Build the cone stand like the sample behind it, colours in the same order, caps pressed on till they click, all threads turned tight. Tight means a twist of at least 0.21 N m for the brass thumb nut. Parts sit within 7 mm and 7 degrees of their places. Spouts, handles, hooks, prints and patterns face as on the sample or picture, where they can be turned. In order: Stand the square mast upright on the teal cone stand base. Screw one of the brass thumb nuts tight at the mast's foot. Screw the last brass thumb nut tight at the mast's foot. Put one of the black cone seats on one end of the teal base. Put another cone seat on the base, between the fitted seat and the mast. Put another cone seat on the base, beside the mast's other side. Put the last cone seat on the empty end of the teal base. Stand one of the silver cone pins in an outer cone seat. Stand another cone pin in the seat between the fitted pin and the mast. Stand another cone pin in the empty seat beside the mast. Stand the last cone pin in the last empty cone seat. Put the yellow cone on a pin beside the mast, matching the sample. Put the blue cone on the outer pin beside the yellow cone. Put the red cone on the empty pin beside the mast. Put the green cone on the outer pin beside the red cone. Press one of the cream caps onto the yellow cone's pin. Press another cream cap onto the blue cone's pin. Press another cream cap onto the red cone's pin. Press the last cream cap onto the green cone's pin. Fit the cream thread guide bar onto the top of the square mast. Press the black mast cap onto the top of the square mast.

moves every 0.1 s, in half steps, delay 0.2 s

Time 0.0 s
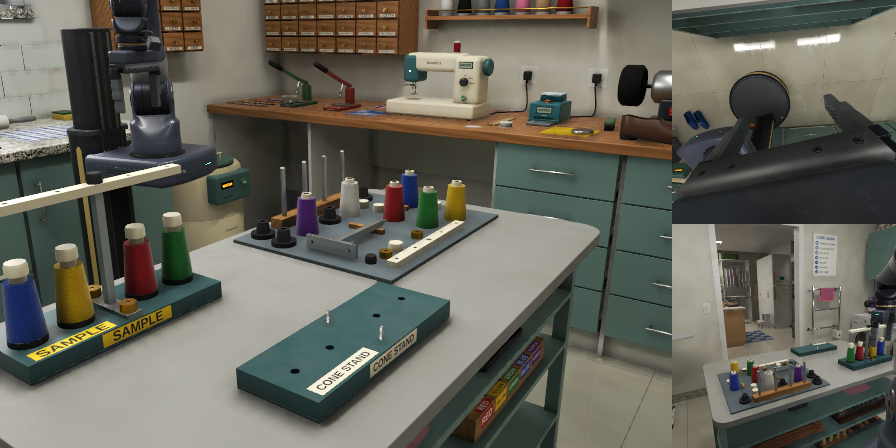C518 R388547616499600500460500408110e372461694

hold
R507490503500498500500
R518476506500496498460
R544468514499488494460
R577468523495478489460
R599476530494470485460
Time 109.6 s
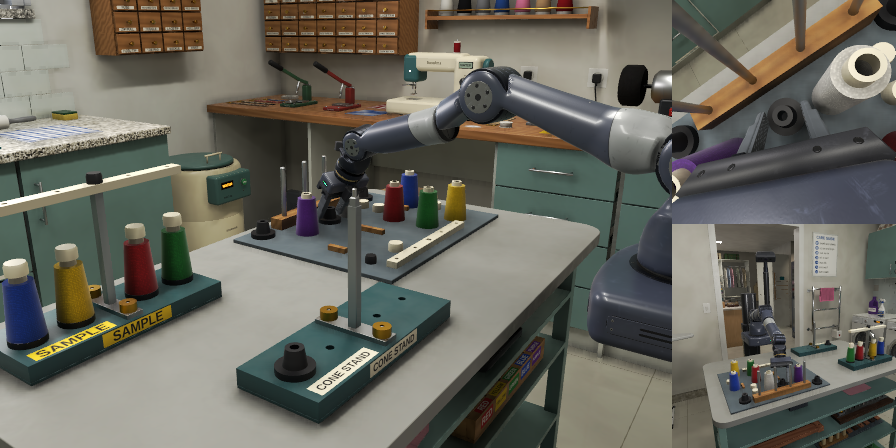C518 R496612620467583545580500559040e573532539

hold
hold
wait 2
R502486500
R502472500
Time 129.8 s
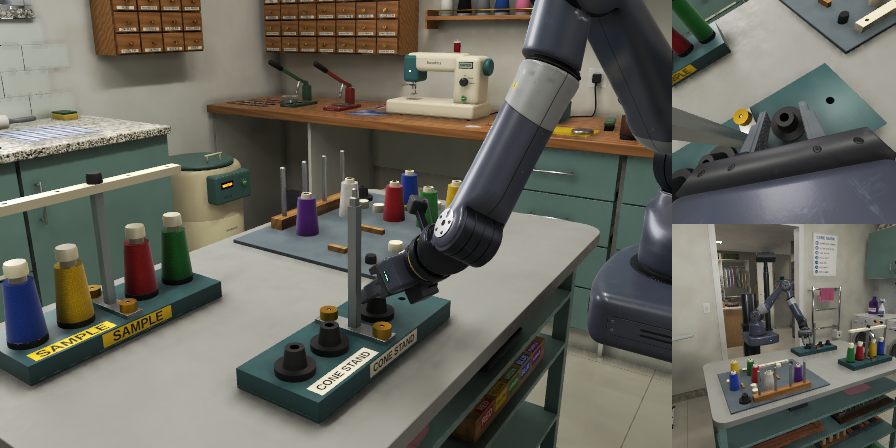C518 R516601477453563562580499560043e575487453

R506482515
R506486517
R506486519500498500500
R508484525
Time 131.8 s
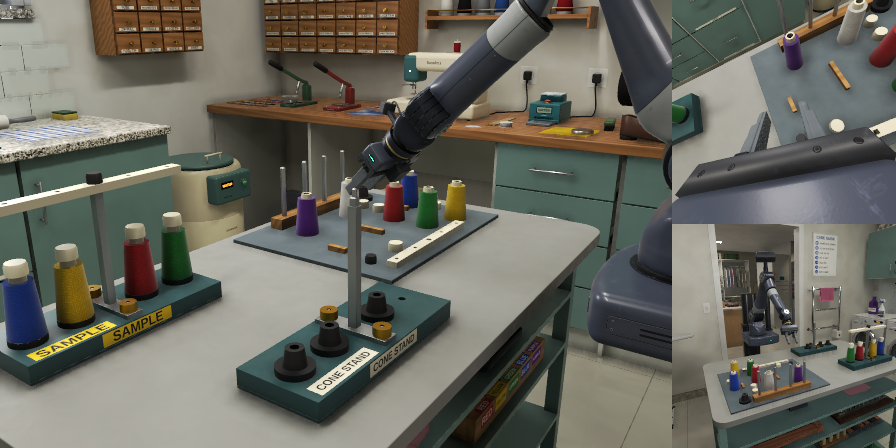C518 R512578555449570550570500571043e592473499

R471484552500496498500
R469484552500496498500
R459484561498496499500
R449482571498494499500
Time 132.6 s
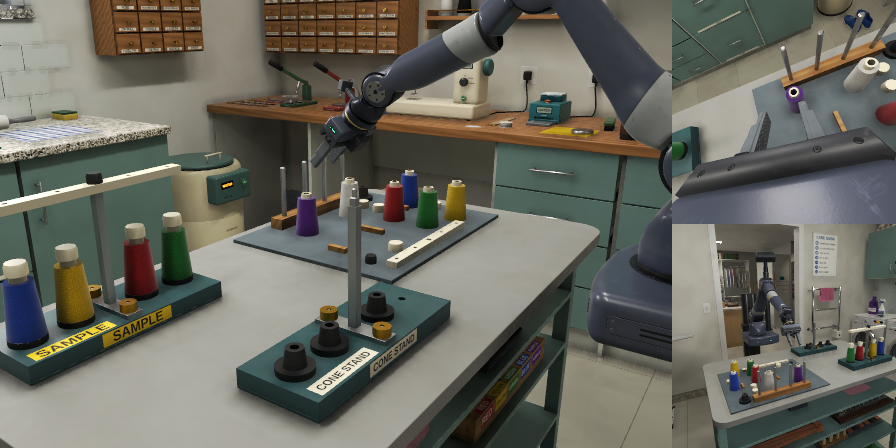C518 R492571584448572545565500576043e584485514

R439492557500496500500
R447496547
R459502534500498502500
R469508524
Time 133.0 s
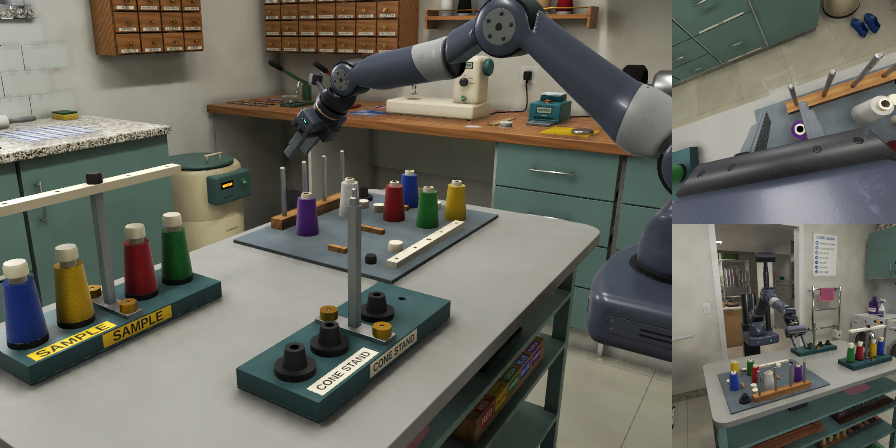C518 R477570599447574543563499578043e575502524

R479512515
R488514509500500500500
R495510503
hold
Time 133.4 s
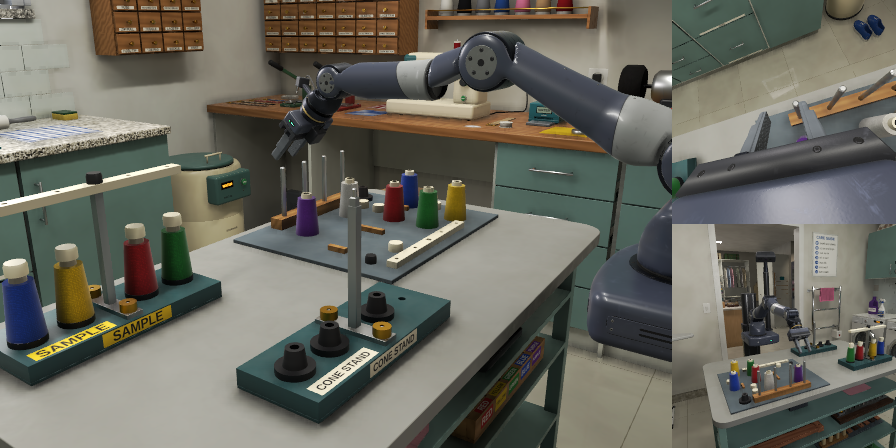C518 R471573604447574542562500578043e569518529

hold
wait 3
R502496500
hold
hold
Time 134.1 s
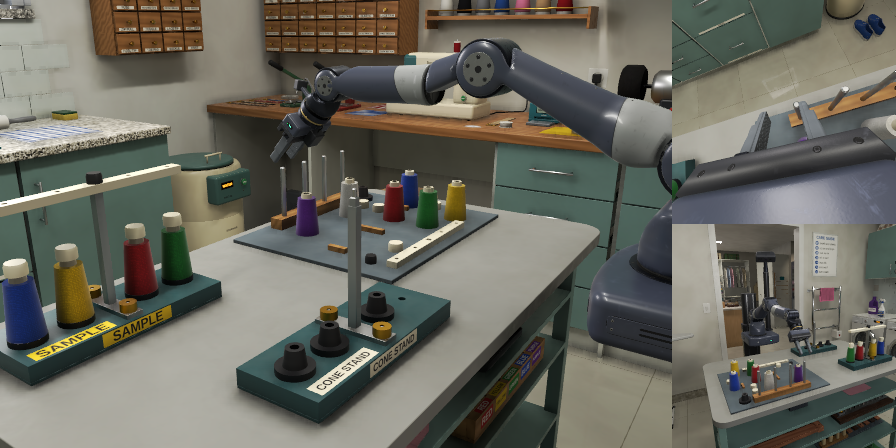C518 R470574604447574542562500578043e569519529

hold
B500497500
B500490500
B500479500
B500468500
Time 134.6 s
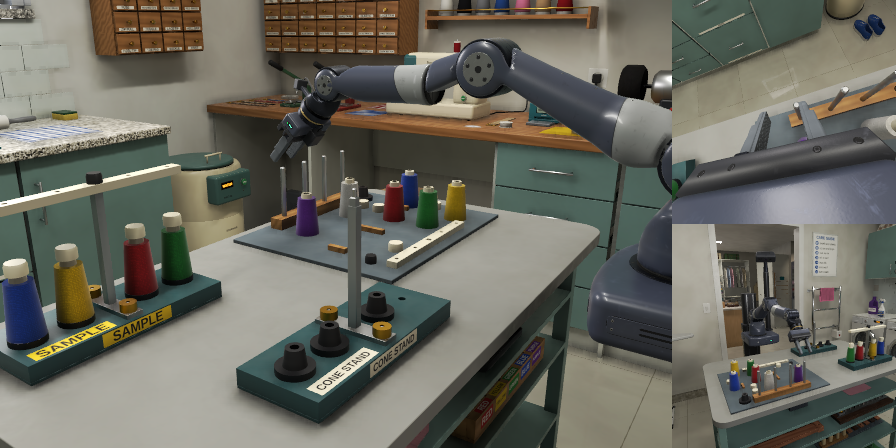C518 R470573604447574542562500578043e569519529

B500458500
B500450501
B499443501
B499439500
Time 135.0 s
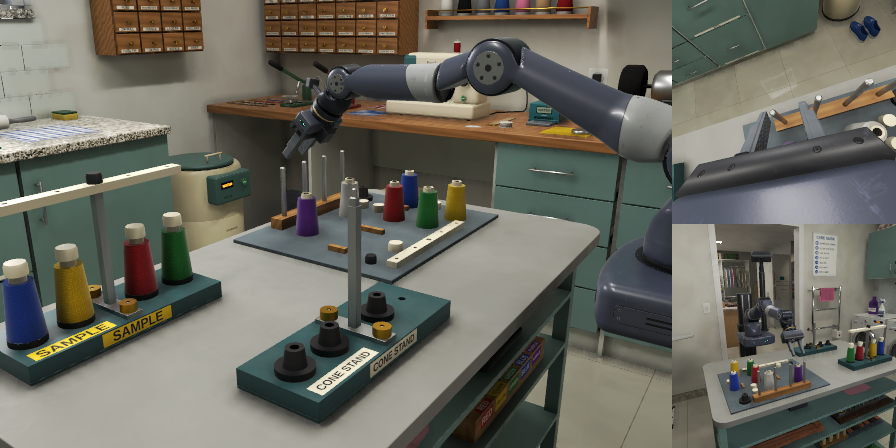C518 R478574615447574542562500578043e577519540

B500435500
B500434501
B500436501
B500439500
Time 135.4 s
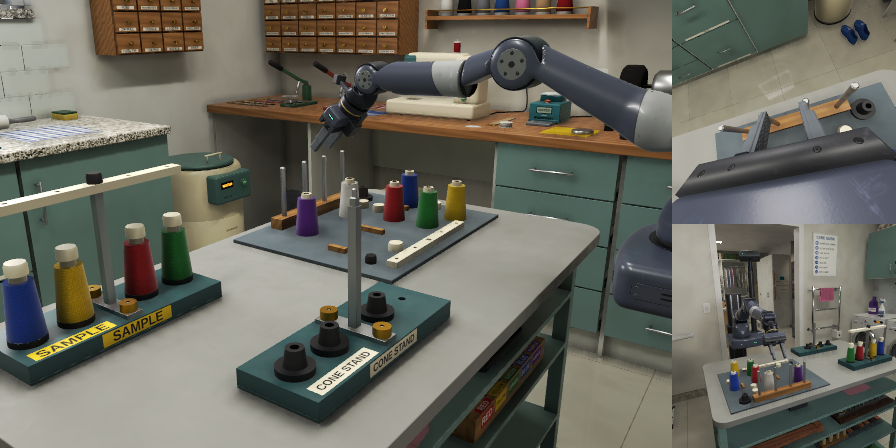C518 R494573636447574542562500578043e592519561

B500444500
B500451500
B500459500
B500468500
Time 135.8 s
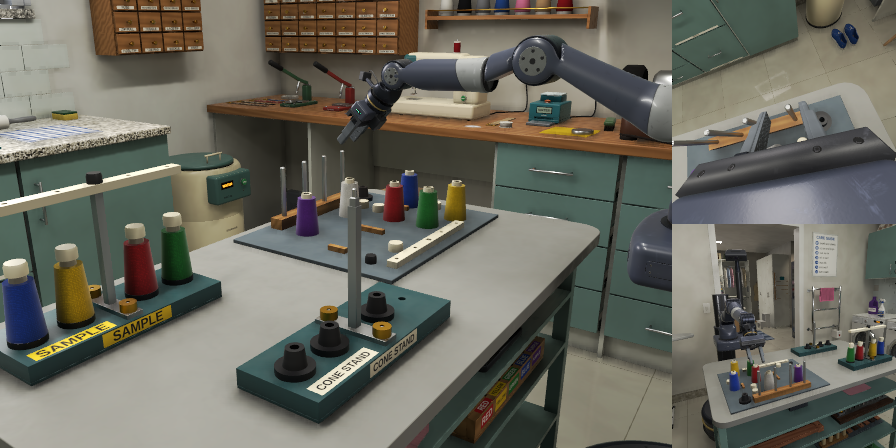C518 R509574658447574542562500579043e608519583

R501498496 B499479500
B499490500
hold
hold
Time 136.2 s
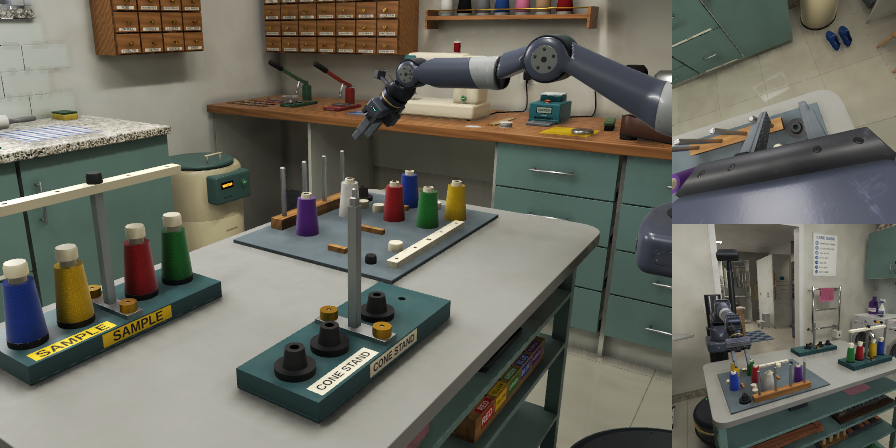C518 R518574670447574542562500579043e617519595

hold
hold
hold
hold
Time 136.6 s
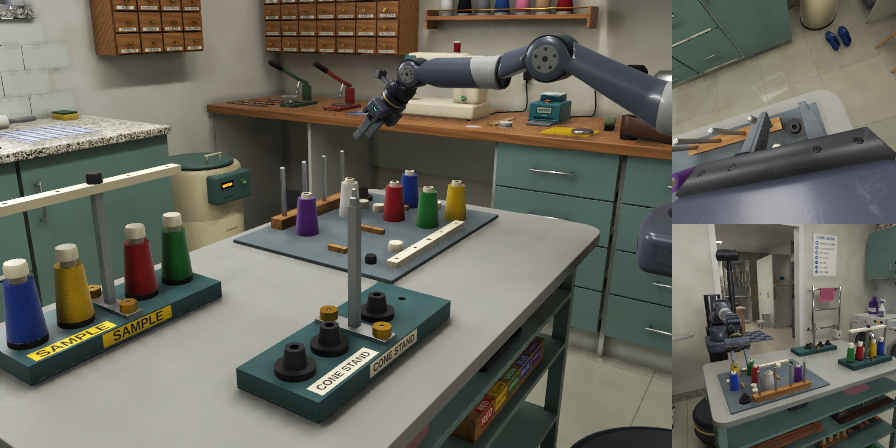C518 R518574670447574542562500579043e617519595

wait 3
R502500500
R501512498
R501528498
R500554498
R500576498
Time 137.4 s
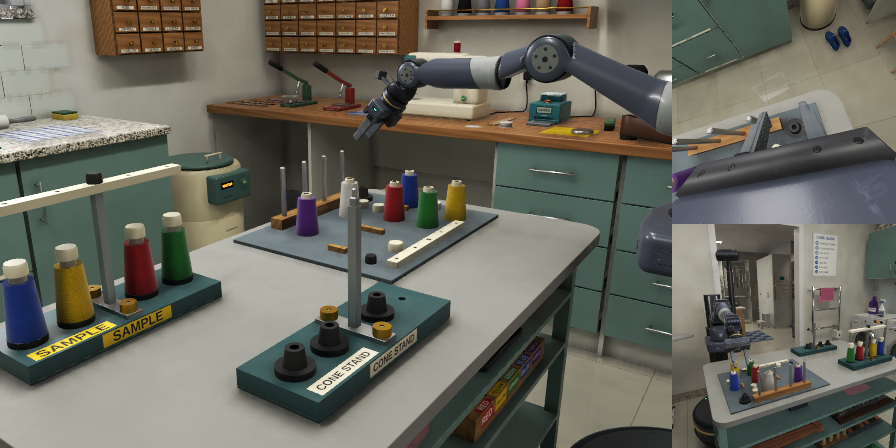C518 R518575670447574542562500579043e617519595

R501584498
R501580498
R502566500
R502552500
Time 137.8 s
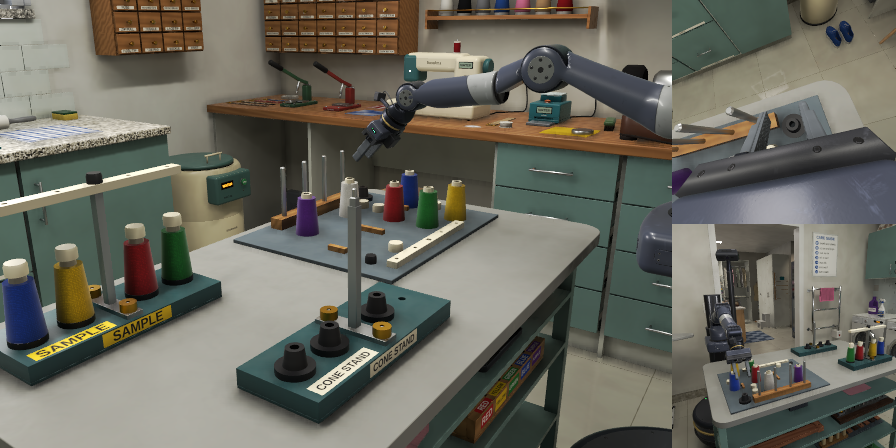C518 R518590669447574542562500579043e615525596

R502534500
R502522500
hold
hold
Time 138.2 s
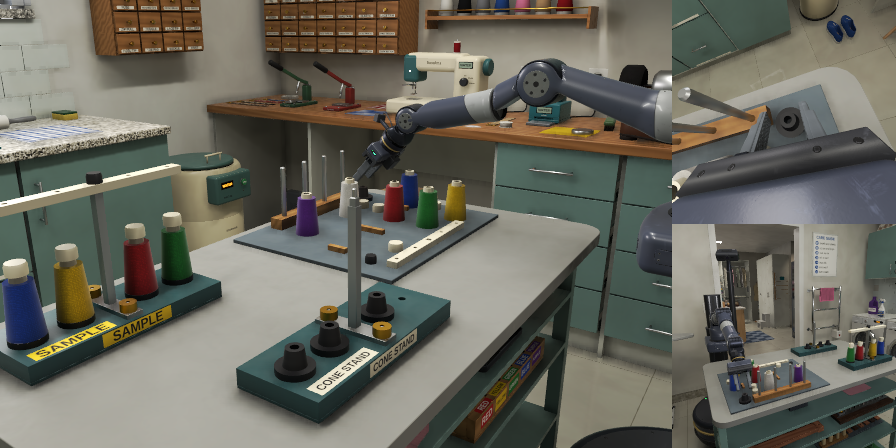C518 R518603669447574542562500579043e614533597

hold
hold
hold
R502508500
R501520498
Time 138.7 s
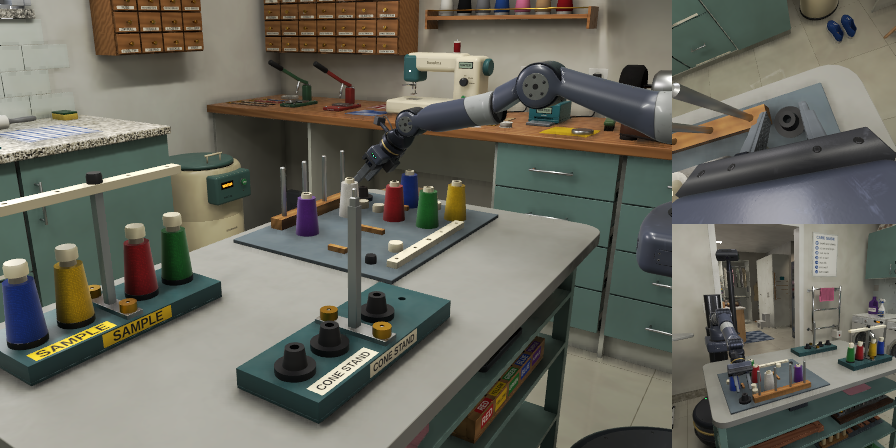C518 R518604669447574542562500579043e614533597

R501530498
R502532500
R502526500
R502514500
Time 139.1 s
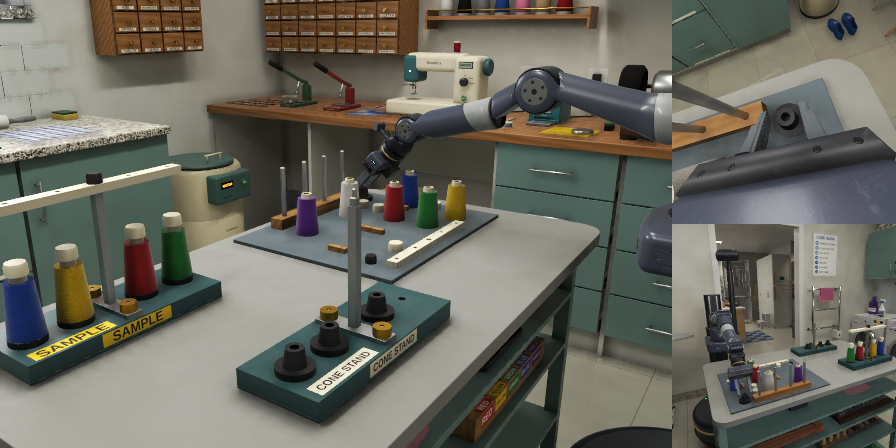C518 R518610669447574542562500579043e613537597

hold
hold
R502498500500500500460
R502498500500500500460
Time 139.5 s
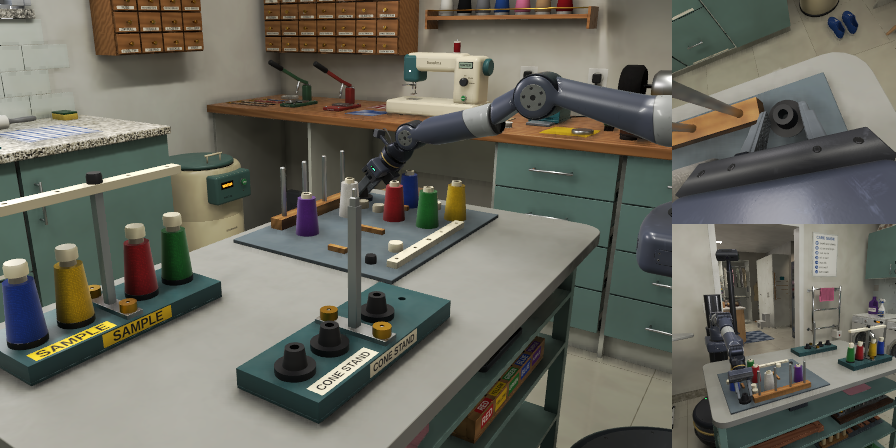C518 R518612669447574542562500579043e613539598

R502498500500500500460
R504496499500500500466
hold
R502498500
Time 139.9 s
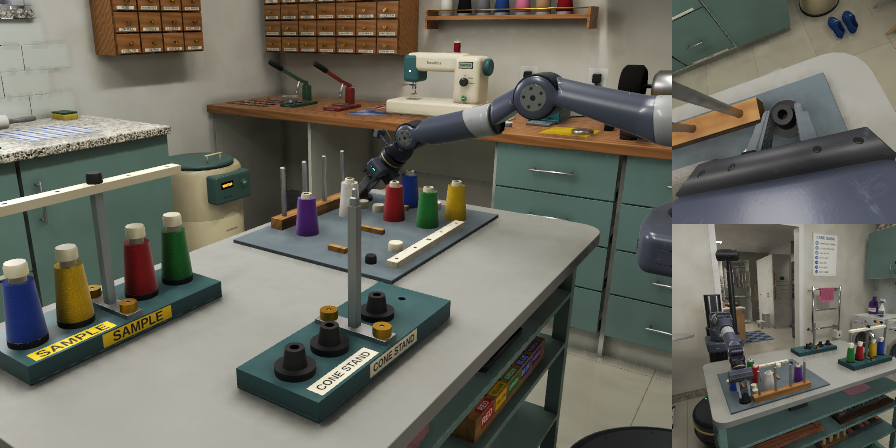C518 R518612669447574542562500579031e613539598

hold
R502498500
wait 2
R502488500
R502474500
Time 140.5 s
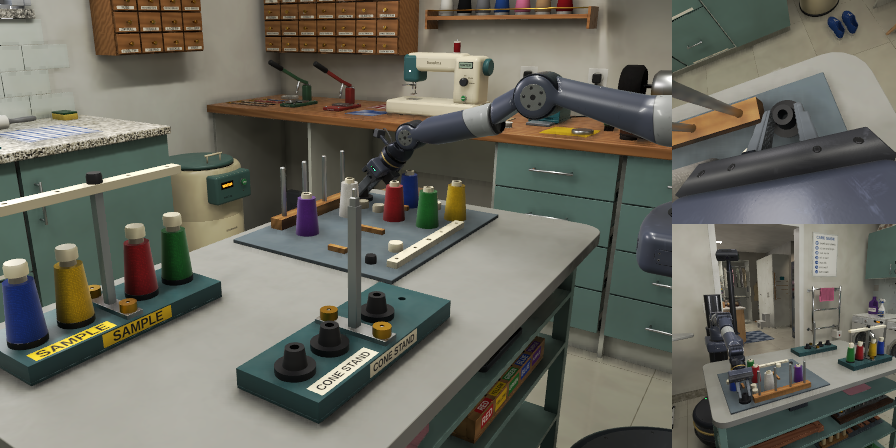C518 R518612669447574542562500579031e613538598

R503452497
R504432491500498500500
R502416473500492500500
R503410450500488500500
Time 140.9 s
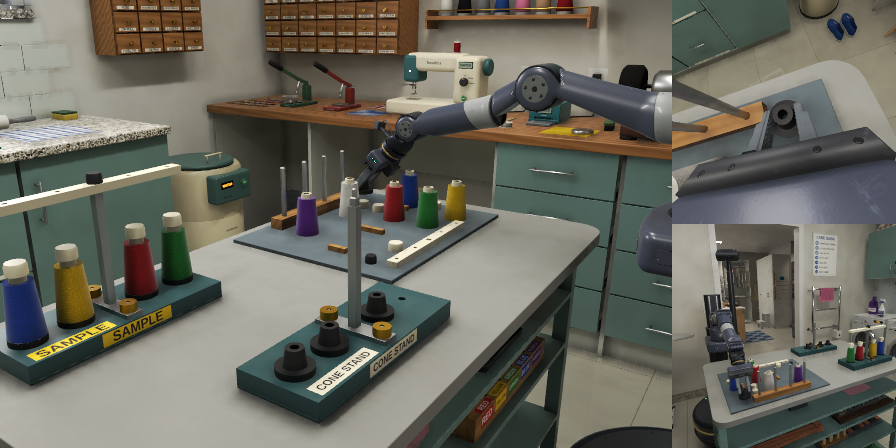C518 R518604669447574542562500579031e614534597

R505424423500482500500
R506442400500478500500
R507466388500476500500
R505482382498474499500
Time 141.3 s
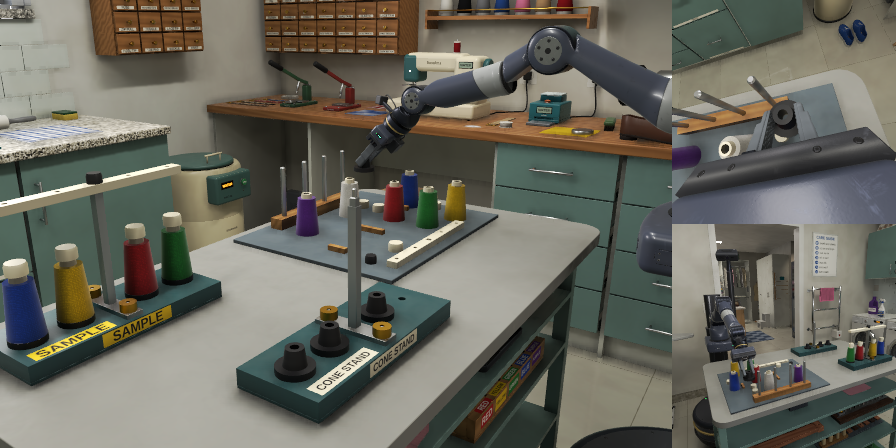C518 R519586653442573535551500586031e618509589

R505492382498472499500
R506496384500470500500
R508500383500470500500
R508500383500468500500
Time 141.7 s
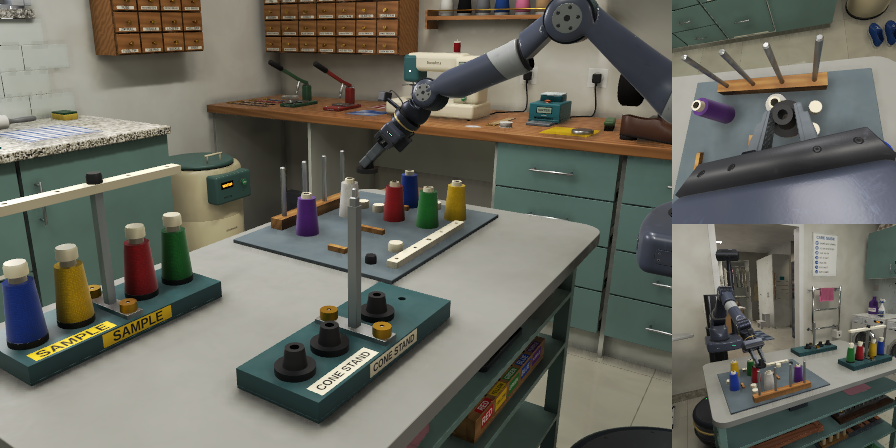C518 R519584630437574523534500594031e620499582

R507498381500466500500
R508498383498466500500
R509498381498466500500
R510498383500466500500
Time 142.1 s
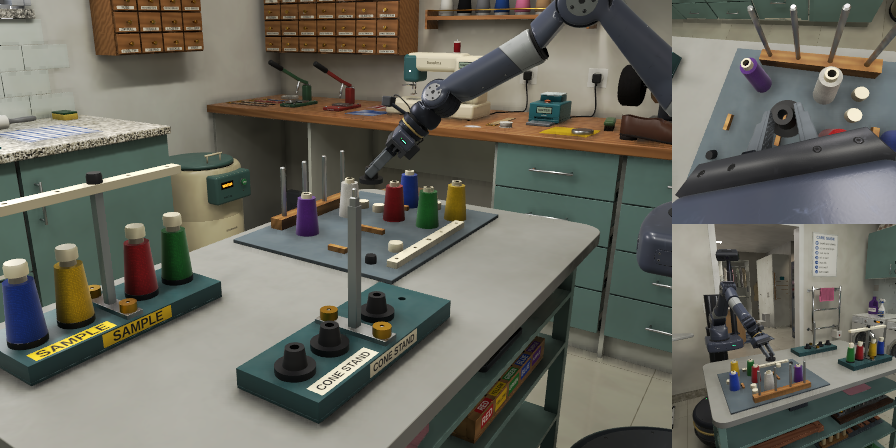C518 R521584604433574507511500599031e622491573

R509498381500464500500
R508498383500464500500
R510498383500464500500
R512498382500466500500
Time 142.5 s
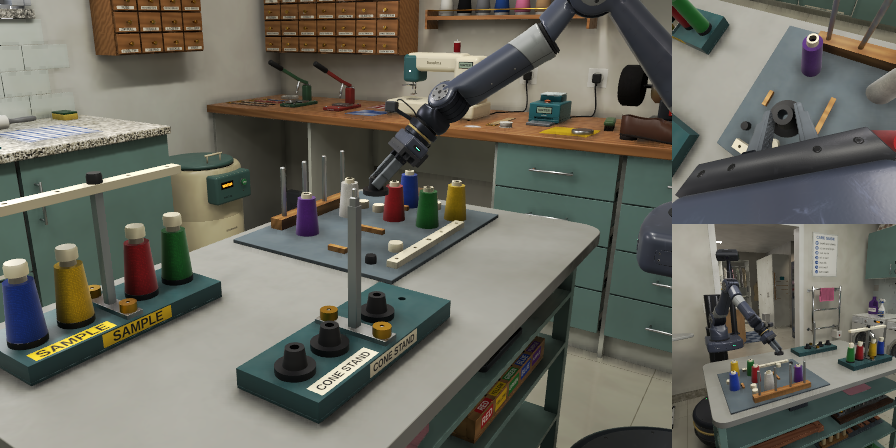C518 R522584574434574487481500598031e623486563

R512498384498466500500
R512498382498466500500
R512498384500468500500
R512498382500468500500
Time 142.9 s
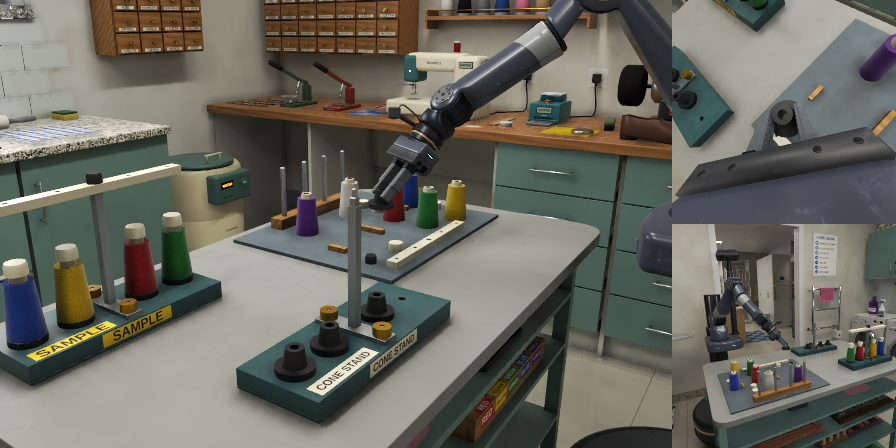C518 R524584551438574473459500591031e623485557

R512498382500470500500
R512498384498472500500
R514500384498472500500
R512504384500474500500
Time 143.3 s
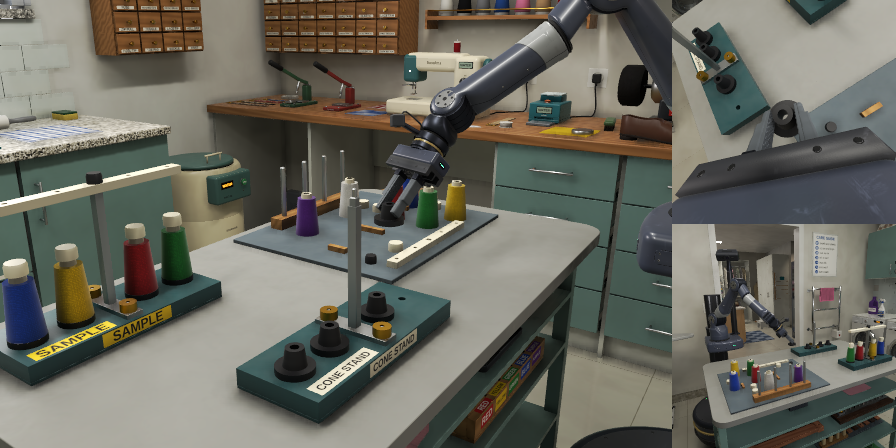C518 R526584522448574458437500578031e621485545

R512516391500478500500
R511528397500480500500
R509540422498486500500
R507548451498490500500
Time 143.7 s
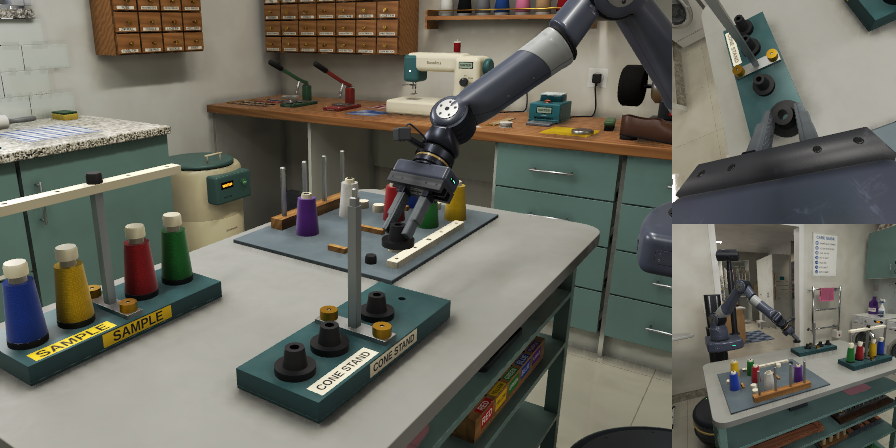C518 R528587500455574450426500567031e619488538

R505544476
R502536491
R502522500
R502514501
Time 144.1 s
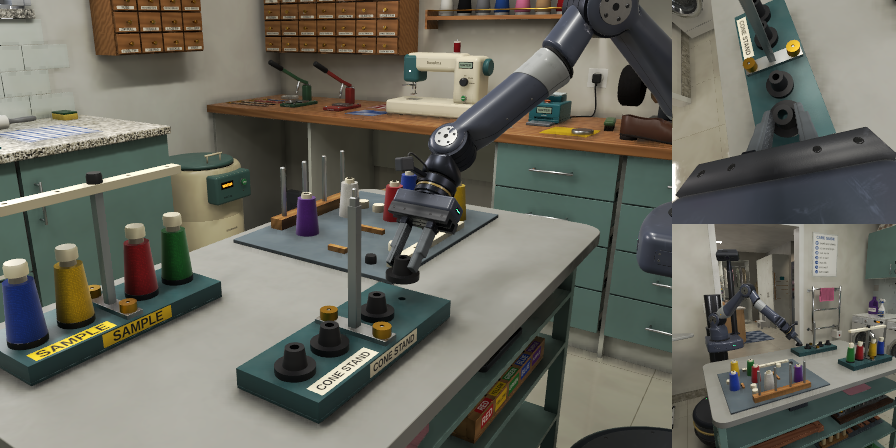C518 R528597490459574447421501562031e614495532

R502504501
R502500501
hold
hold
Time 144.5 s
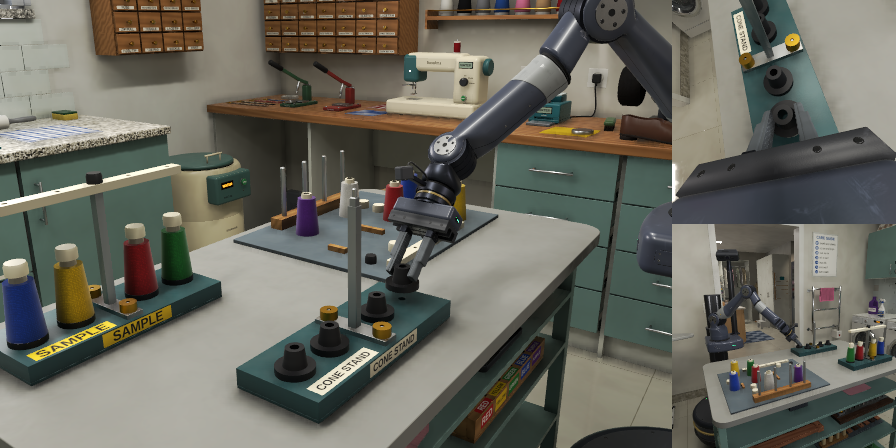C518 R528600490459574447422501562031e612497532

hold
R502510500
R502522500
R502526501
R502518501
R502510501
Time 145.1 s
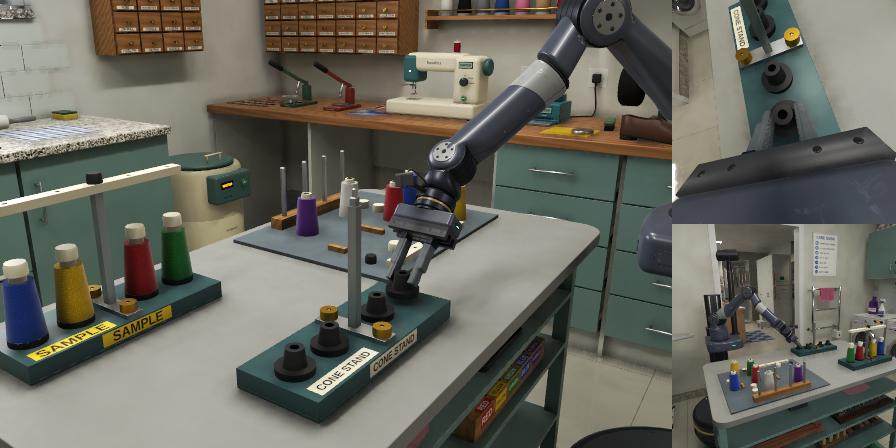C518 R528604490459574447422501562031e611499531

hold
hold
R502500500500500500512
hold
hold
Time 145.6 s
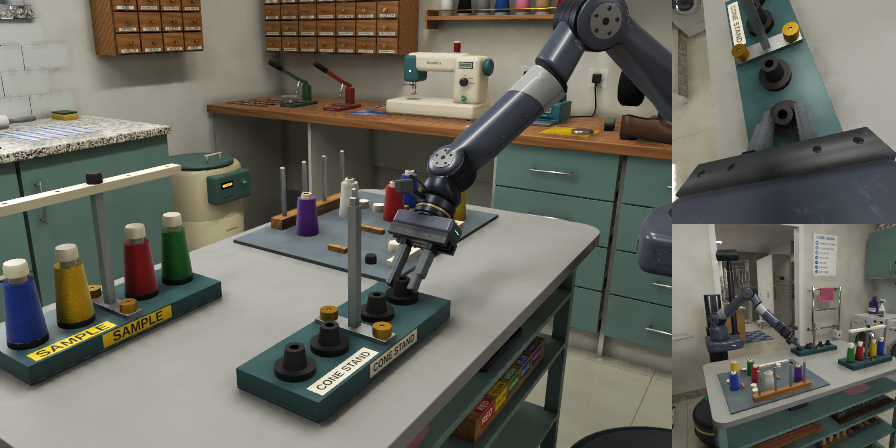C518 R528606490458574447422501562031e610500531

hold
R502496501
hold
hold
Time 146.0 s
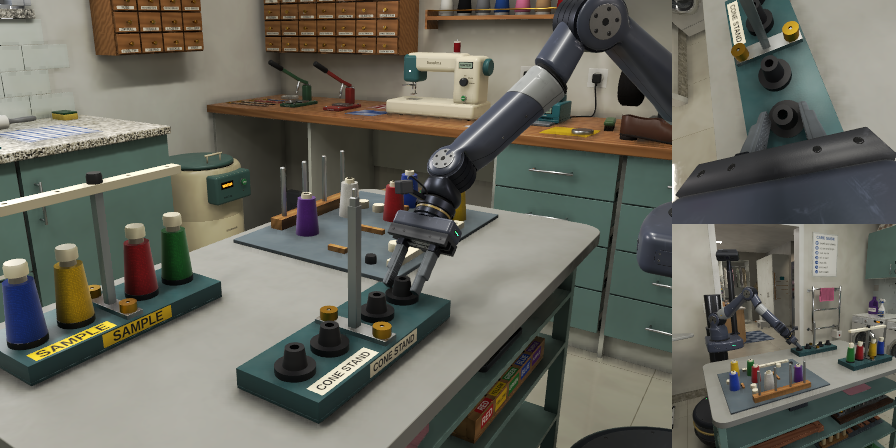C518 R528606490459574447422501562043e610501531

hold
R502488500
R502476501
R503468503
R501466506
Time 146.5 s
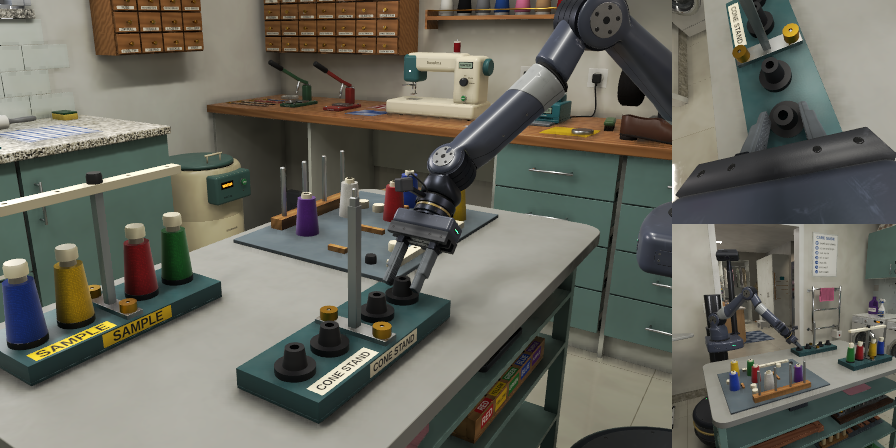C518 R528603490459574447422501562043e611499531

R500470510500502500500
R499478515500502500485
R498484517500504500500
R498486519
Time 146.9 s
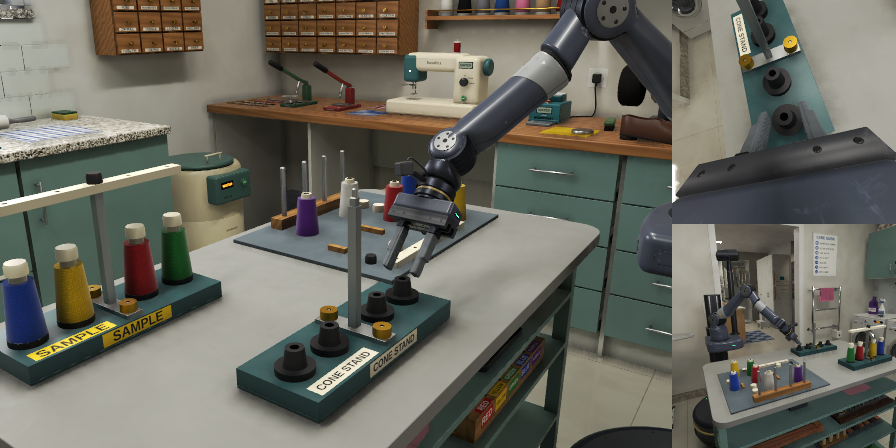C518 R528598492458574447422501563043e613496532

R499484523500504500500
R498484527498506500500
R495480542498508500500
R491478560500512500500
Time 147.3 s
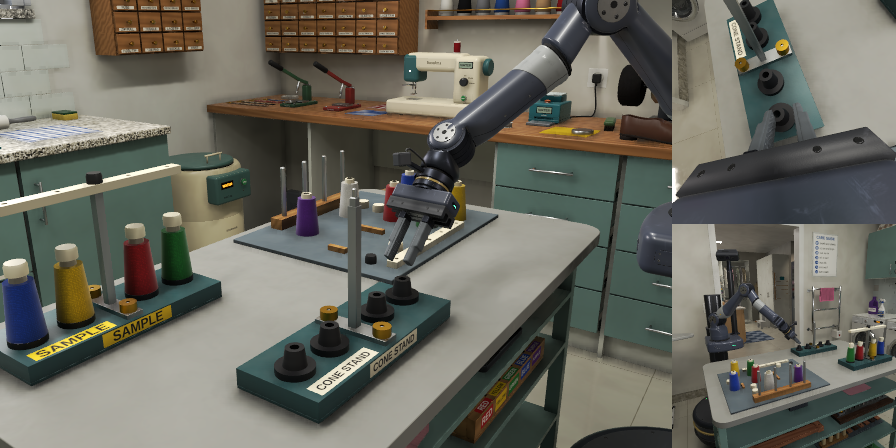C518 R527595496457574448424501565028e614494534

R486474581500516502500
R485474596499520502500
R484476608499526502500
R483478611499530502500
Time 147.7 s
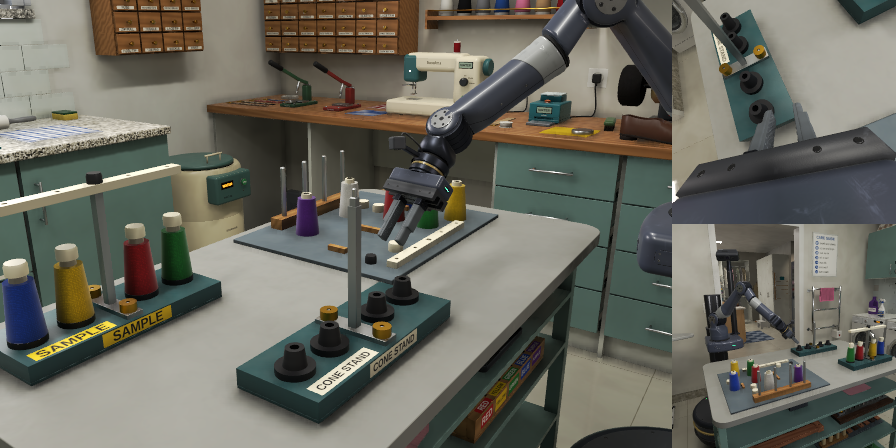C518 R524590514450573454433501574028e617490543

R481478613499532502500
R482478617499532502500
R483478615499534502500
R483478613499534504500
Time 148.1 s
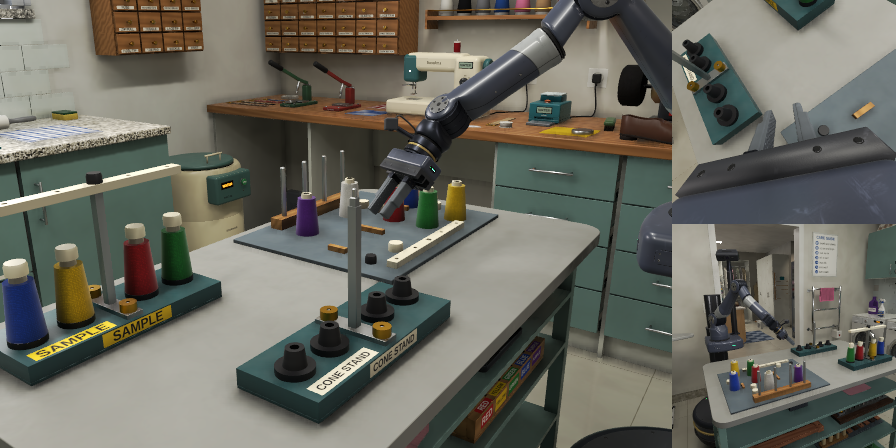C518 R521586536440572464449501586028e619488550

R482478615501536504500
R482478617500538502500
R483476615501538504500
R485478614501536504500
